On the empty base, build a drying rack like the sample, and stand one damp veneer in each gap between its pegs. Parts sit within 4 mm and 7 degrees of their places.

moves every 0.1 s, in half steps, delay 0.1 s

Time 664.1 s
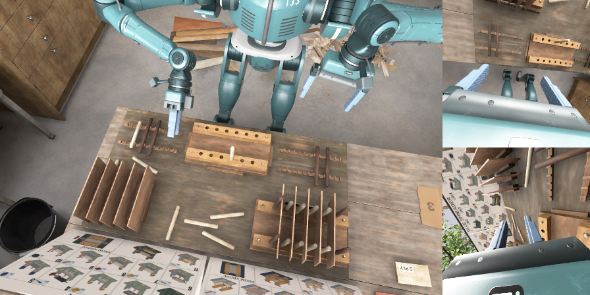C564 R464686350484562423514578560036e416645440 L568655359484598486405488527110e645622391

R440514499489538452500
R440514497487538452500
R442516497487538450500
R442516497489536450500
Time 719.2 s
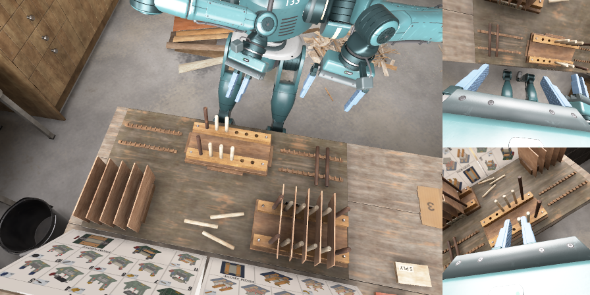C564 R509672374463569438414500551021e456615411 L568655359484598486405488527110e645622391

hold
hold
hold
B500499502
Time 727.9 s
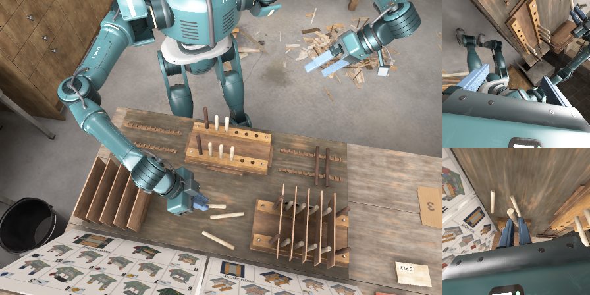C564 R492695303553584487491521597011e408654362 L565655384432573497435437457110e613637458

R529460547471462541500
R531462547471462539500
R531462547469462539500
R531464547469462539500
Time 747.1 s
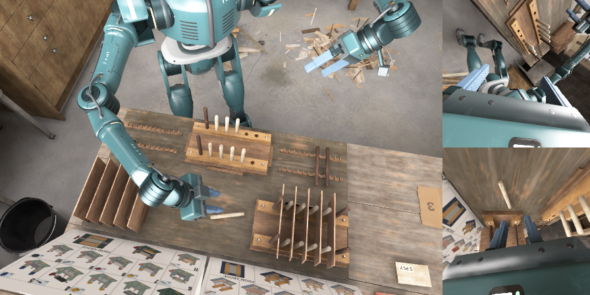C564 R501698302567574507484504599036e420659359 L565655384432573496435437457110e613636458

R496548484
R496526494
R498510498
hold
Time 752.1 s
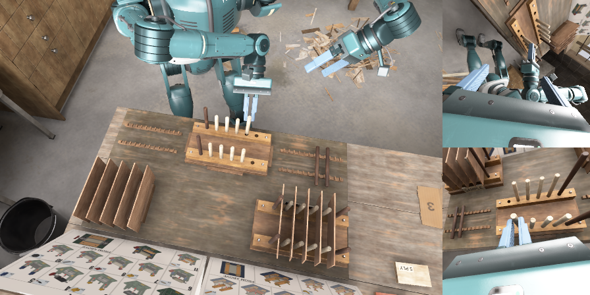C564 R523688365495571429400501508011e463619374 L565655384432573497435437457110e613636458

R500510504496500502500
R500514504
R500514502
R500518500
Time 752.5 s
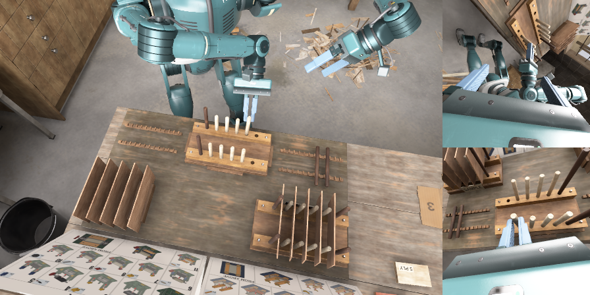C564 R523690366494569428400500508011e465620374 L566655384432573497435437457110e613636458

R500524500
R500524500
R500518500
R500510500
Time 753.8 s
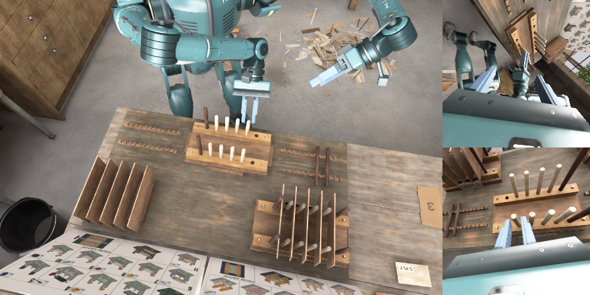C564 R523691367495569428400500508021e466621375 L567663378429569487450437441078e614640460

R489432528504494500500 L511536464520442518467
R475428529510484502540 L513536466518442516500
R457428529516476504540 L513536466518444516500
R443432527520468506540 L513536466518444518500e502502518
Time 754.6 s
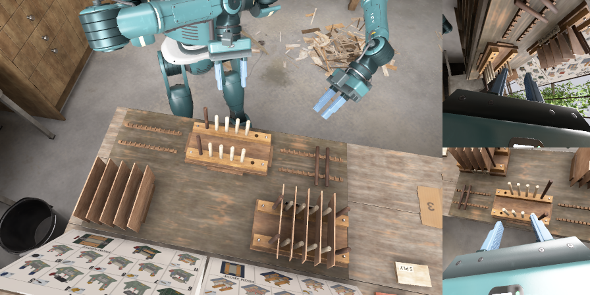C564 R507663379510582443403495477063e437609372 L572679364440560447530456415036e615644468

R419448526524462507538 L515538468520444518500
R419452526522466507500 L515538470520444518500
R421456526518474506500 L515540470520442516500
R427458524514482504500 L515542472520442518500
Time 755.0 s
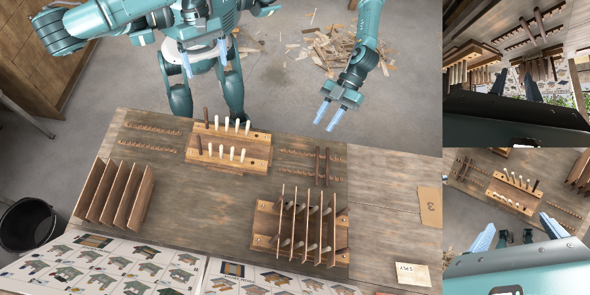C564 R489652385518590461413496451099e413612372 L576687357457562434568474431036e615643466

R444468519508490502500 L515540474518444518500
R462478513 L513540476518448516500e489476460
R480488508 L513548474516452514500e491502456
L513558470514456514500e493530452
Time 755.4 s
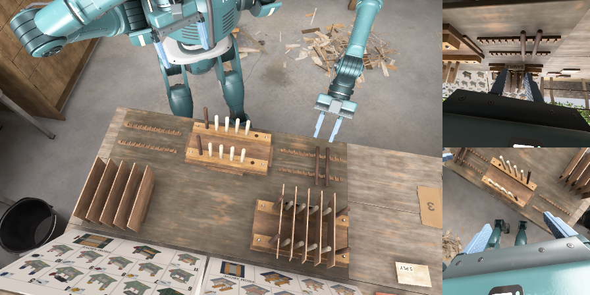C564 R477645389519593468418498443110e400614375 L578696351477567429592491462036e613637459

L509554474510472510500e495538460
L504542480504488504500e497528474
L502524490
L500510496500498500500
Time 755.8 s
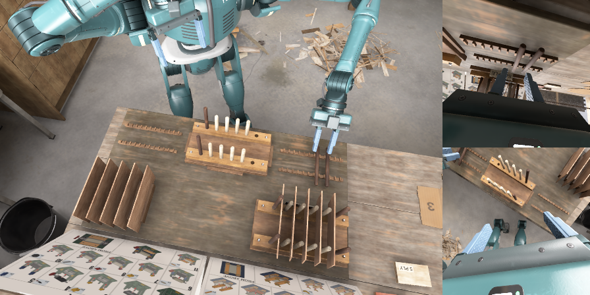C564 R476644389519593468418497443110e400614376 L580707346487571430598500481036e612643451

hold
hold
hold
L498500494500500500490
L494502488
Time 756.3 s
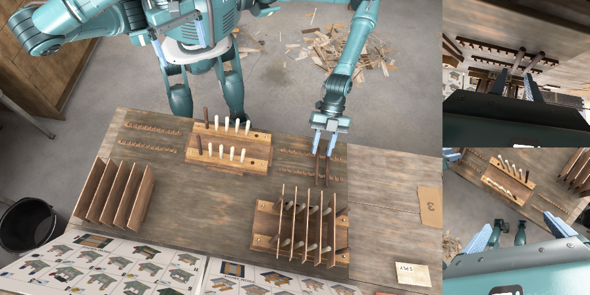C564 R476644389519593468417498444110e400614376 L580708345487571430598500482036e612643450

L494512488
L496522490
L498526490
L498524490
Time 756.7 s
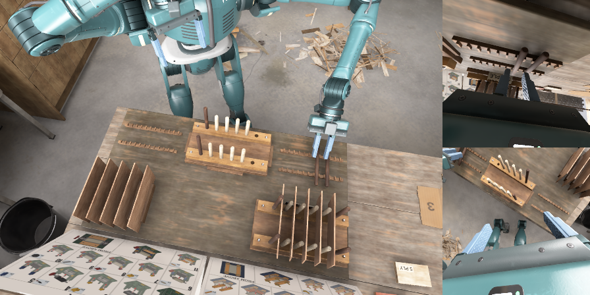C564 R476644389519593468417498444110e400614375 L579711343487571430598500482026e611644447

L498522492
L500518492
L500514494
L500508496500502500474
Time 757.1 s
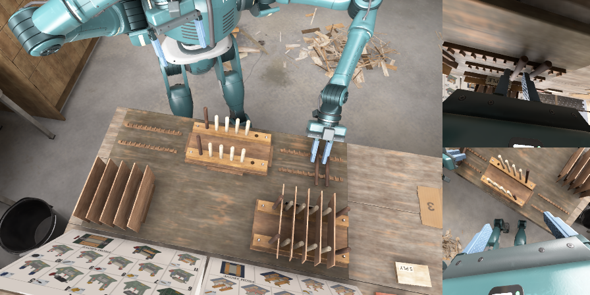C564 R476644389519593468418497444110e400614375 L579716341487571430598500482026e610647444

hold
L500502500
hold
L500502500
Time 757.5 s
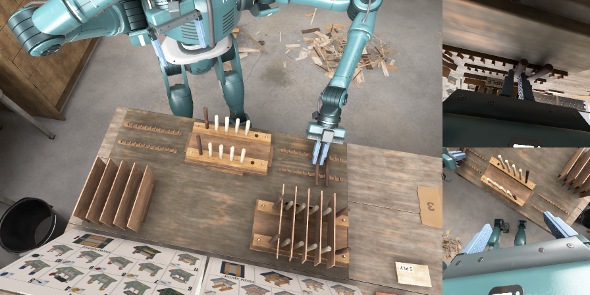C564 R476644389519593468418498444110e400614375 L579717340487571430598500481011e610647444

hold
hold
L500482500
L498458500500498500500
L494438500504494504500e498466504
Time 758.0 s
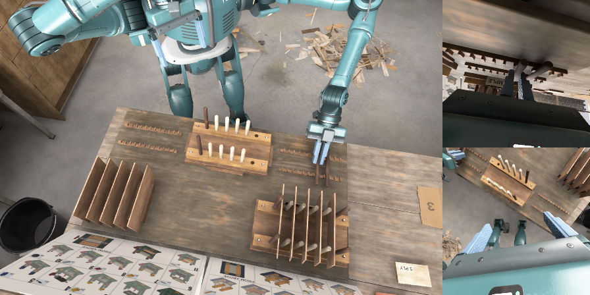C564 R476645389519593468418498444110e400614376 L579714341487571431598500482011e610647444

L486436500512488508500
L474442499524478519500
L466452501535468527500
L460458501541464531500
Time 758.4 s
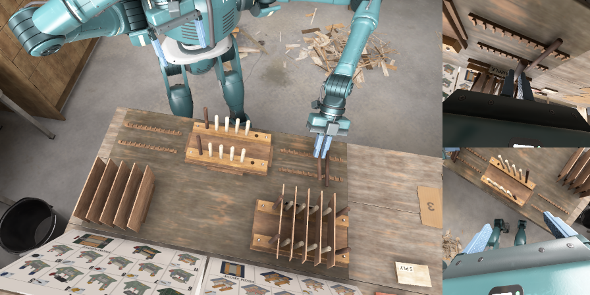C564 R476644389519593468417498444110e400614376 L575702341488578438599511495011e609639443

L458466501541462531500
L456470501541462531500
L454470501541460533500
L452470503541462533500
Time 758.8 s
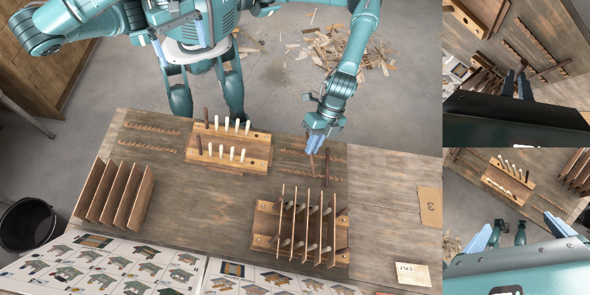C564 R476644389519593468417497444110e400614376 L566694341483590461591530529011e603634434

L450472503541462531500e461484455
L448472501543462531500
L448472499541462531500
L446474499541460533500
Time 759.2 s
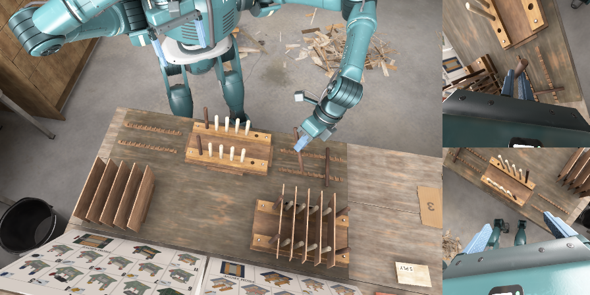C564 R476644389519593468417497444110e400614376 L555688341469593483570535563011e595631424

L446474499541460533500
L444478499541462531500
L442478499541462531500
L440482497541462533500
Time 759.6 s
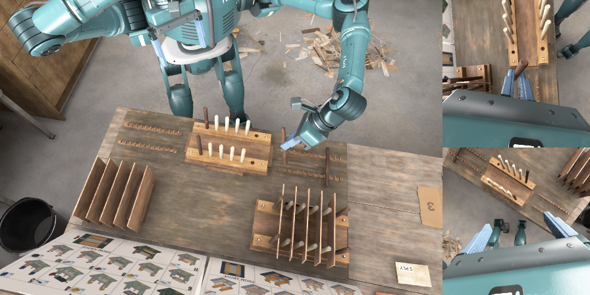C564 R476644389519593468417497444110e400614376 L543682341450586499540524589011e588633416

L438486495539464531500
L432502492533468527500
L432520492526476519500
L454536495514488510500
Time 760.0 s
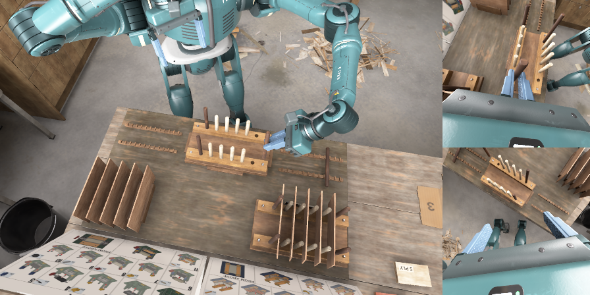C564 R476644389519593468417497444110e400614376 L529681340432573506513504599011e582637411

L482538498504496504500
L498524500
L502510500
hold
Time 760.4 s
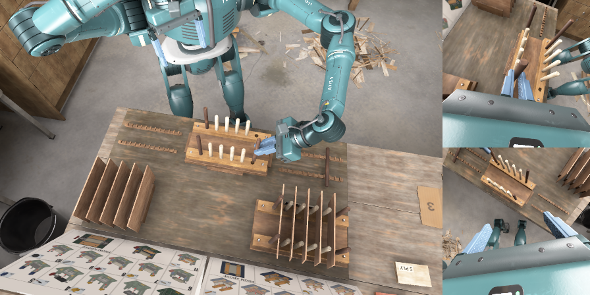C564 R476644389519593468418497444110e400614376 L525687340430571507509500600011e581642409

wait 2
L496510498
L494520498
L496524498
L500520500
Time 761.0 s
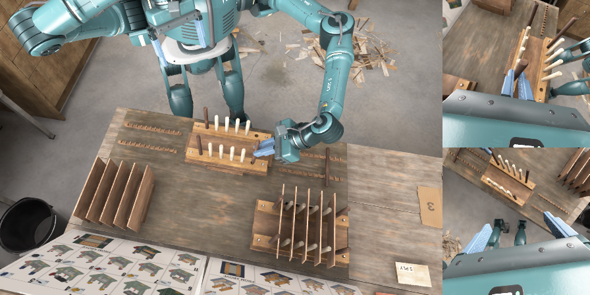C564 R476644389519593468417498444110e400614376 L524689339430571507510500600011e581643409

L500520500
L500522500
L500522500
L502518500
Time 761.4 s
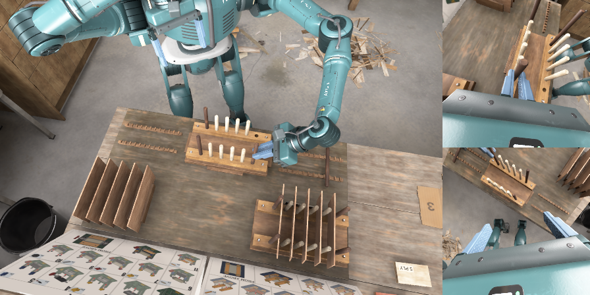C564 R476644389519593468417498444110e400614376 L524694339430571507510500600011e580645408

L502512500
L500504500
hold
hold
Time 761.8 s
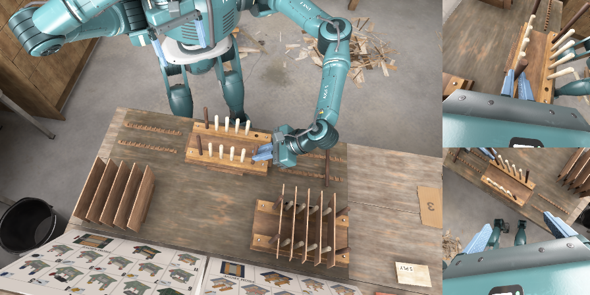C564 R476644389519593468417498444110e400614376 L524697339430571507510500600011e580647408

L500500500500500500510
hold
hold
hold
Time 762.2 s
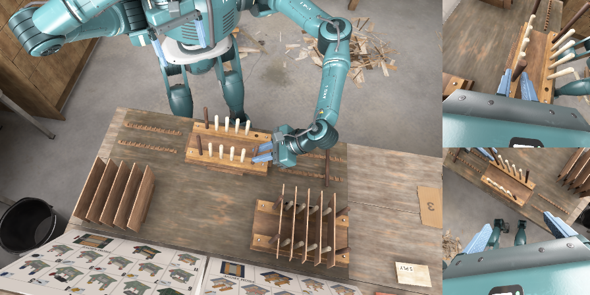C564 R476644389519593468417498444110e400614376 L524697339430571507510500600021e580647408

L504488500
L512470498
L520452496
L524440497
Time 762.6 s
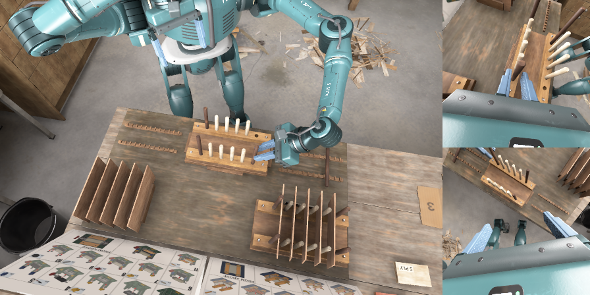C564 R476644389519593468417498444110e400614376 L526692339430571507510500600021e581645409

L528434499
L530434501498502498500
L544448505490510492500
L560472513478524483500e512466514
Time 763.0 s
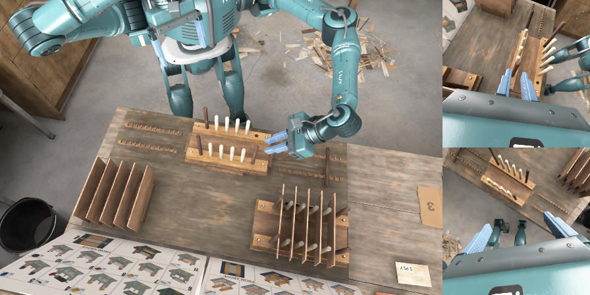C564 R476644389519593468417498444110e400614376 L533679339431572506511502599021e581640410

L570494518471534477515
L568506518465540473500
L564516517463542471500
L560520515463542471500
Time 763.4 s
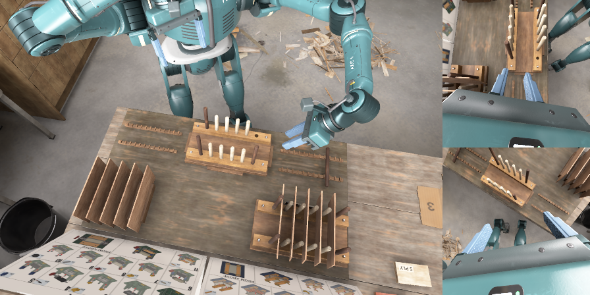C564 R476644389519593468418498444110e400614376 L547678342446584504537520591036e585634414

L560524515461544469500
L560526513461544469500
L558526511463542471500
L556528509463542471500
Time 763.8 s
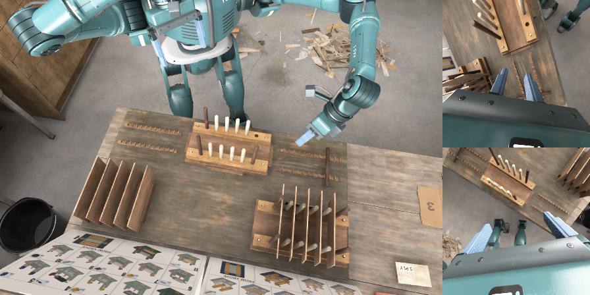C564 R476644389519593468418498444110e400614376 L560683345465593493569531566036e593631422

L556530509461542471500
L554530509463542471500
L552532507463542471500
L550532505463542471500
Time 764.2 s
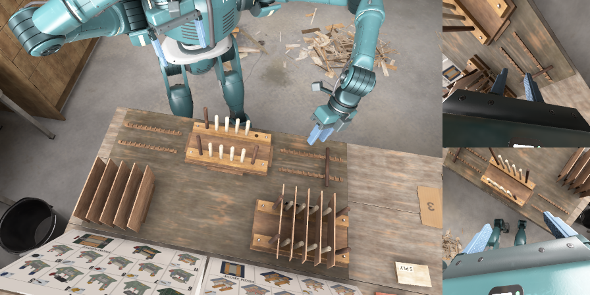C564 R476644389519593468418498444110e400614376 L571689347481595474591527532036e602632433

L548536505463542471500e533518553
L546536501463542471500
L546542497465538473500
L546554495471532477500
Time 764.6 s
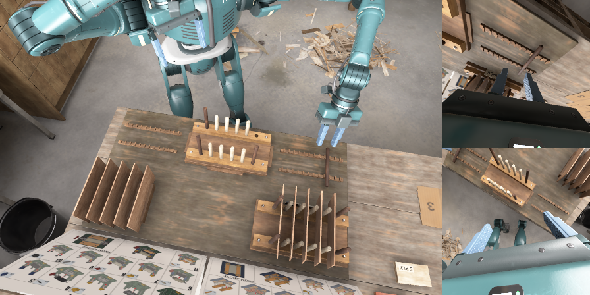C564 R476644389519593468418498444110e400614376 L581697348489587453599511496036e609636444

L536556491480522486500
L520546486490510492500
L508530486
L502514492
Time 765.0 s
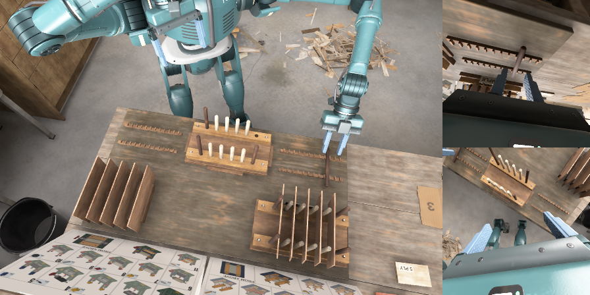C564 R476644389519593468417498444110e400614376 L588707345490582444598499482036e611643448

L502504498
hold
hold
hold
L496516484500502500490
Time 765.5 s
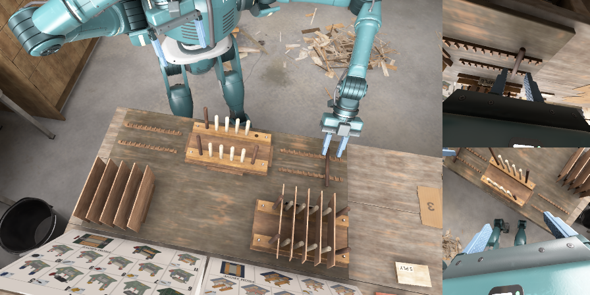C564 R476644389519593468417498444110e400614375 L588708345490582444598500482036e611644447

L493530468
L493534468
L497528476
L498520486
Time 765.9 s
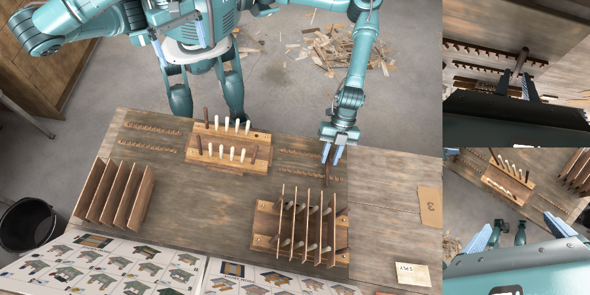C564 R476645389519593468417498444110e400614375 L587714339490582444598500481026e609646441

L498514490500500500474
L498506494
L500504498
hold
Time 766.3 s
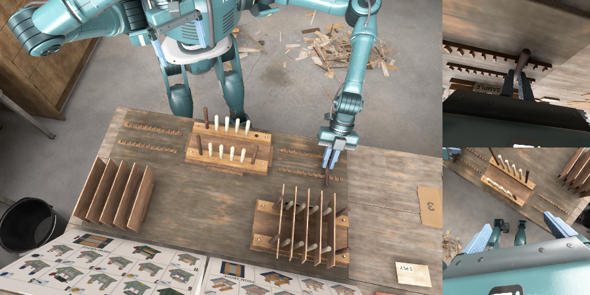C564 R476644389519593468418498444110e400614375 L586717338490582444598500481011e608648439

L500502500
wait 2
L500482500e500486502
L498460500498502500500
L490442504496512494500
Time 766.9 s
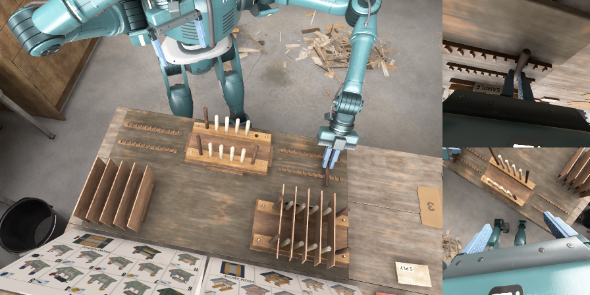C564 R476644389519593468418497444110e400614375 L586716338490582444598500481011e608647439

L482440510494524488500
L476448509491538478500
L472460511489548472500
L472470511487552470500
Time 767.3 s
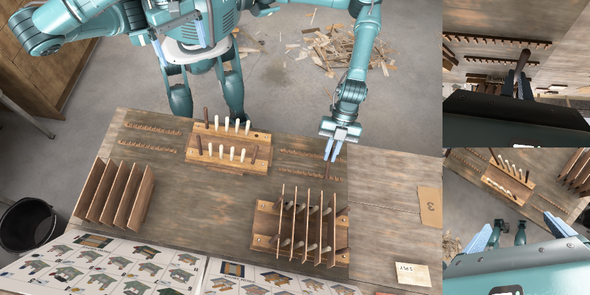C564 R476644389519593468418498444110e400614375 L583704339488581442593489466011e609643442

L472474511485552468500
L472476511485552468500e504492512
L472478511485552468500e504488514
L472478511485552468500
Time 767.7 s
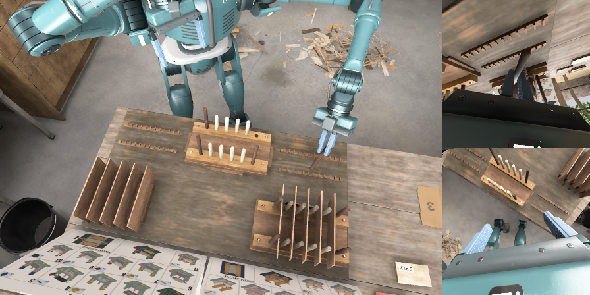C564 R476644389519593468417498444110e400614375 L577698342484578439568464436011e610641445

L470480511483552468500
L470480511483552468500
L470480513481552466500
L468480513481552466500
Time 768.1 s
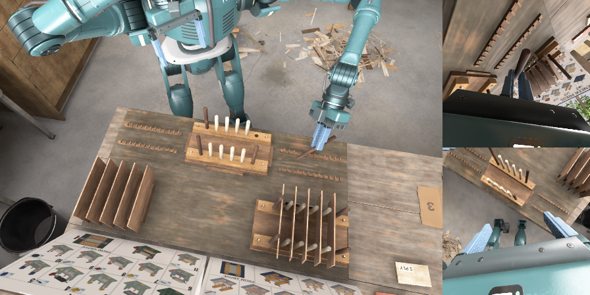C564 R476644389519593468417498444110e400614376 L571693344478575437529443423011e611640448

L468482513481550466500
L468482513479550467500
L468482513479550467500e502496508
L468484513479548465500e502492508
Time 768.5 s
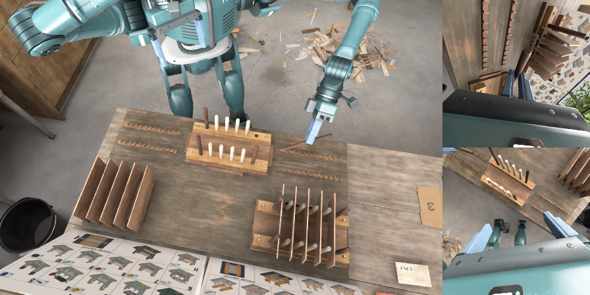C564 R476644389519593468417498444110e400614376 L564689347473571435484430430011e612640450

L468484513477548465500e502494508
L468486515477548465500
L468486515475548465500
L466486515475548465500
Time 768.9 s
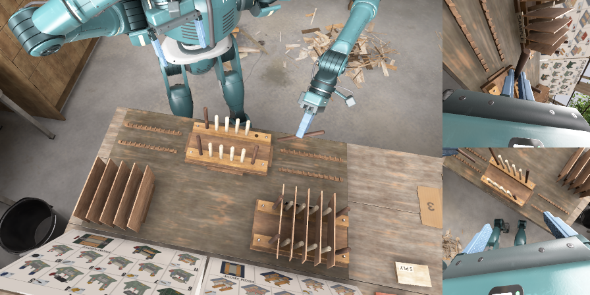C564 R476645389519593468418498444110e400614375 L557686350467568434445430455011e612639452

L468488515475548465500
L466488515473548465500
L466488515473548467500
L466488515471546467500
